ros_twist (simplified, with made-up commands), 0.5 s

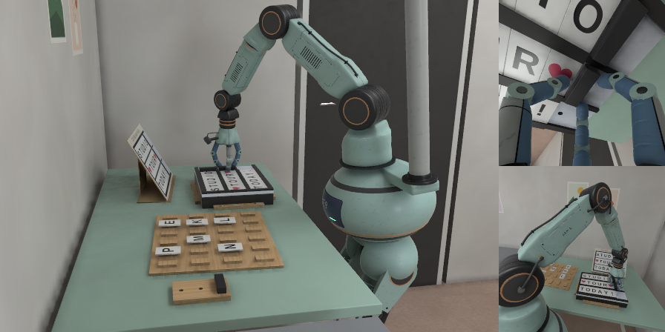R 319 -413 71, 0 -10 -99, -4 -99 10, 41, tips 0 -26 146, 26 16 147, -26 16 147. Base. Camera 612 1329 541, -20 -94 -26, -98 21 0

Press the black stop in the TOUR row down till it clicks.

twist: {linear: {x: 0.001, y: 0.013, z: 0.032}, angular: {x: 0.11, y: -0.01, z: 0.00}}
gripper: {position: 0.043}
thumb: {thumb_x: 0.000, thumb_y: 0.000, thumb_z: 0.002}
index: {index_x: 0.000, index_y: 0.000, index_z: 0.000}
middle: {middle_x: 0.000, middle_y: 0.000, middle_z: 0.000}
cmd_vel: {linear: {x: 0.000, y: 0.000}, angular: {z: 0.000}}
